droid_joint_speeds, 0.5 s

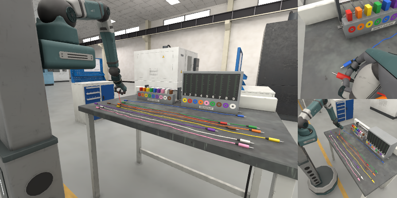R joints -25 61 100 -16 82, 594 287 73, 10 70 -71, 73 -53 -43, 1, tips 18 35 106, 19 56 108, 7 45 63. Torso joints 820. Base. Camera -201 -573 260, 81 56 -20, 57 -82 0

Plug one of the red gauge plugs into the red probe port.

[0.10, -0.02, -0.06, 0.25, 0.59, 1.00, 0.000, 0.000, 0.000, 0.000, 0.000, 0.000, 0.000, 0.000, 0.000, 0.000, 0.000, 0.000, 0.000]
